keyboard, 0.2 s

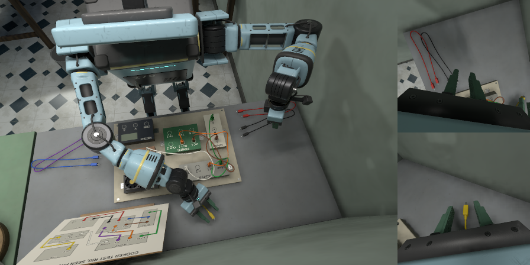R 51 895 44, 61 62 -50, -63 0 -77, 46. L 297 715 361, 25 96 -9, -35 1 -94, 25. Base. Camera 932, 0 91 40, 100 0 0

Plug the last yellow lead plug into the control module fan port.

R> x21
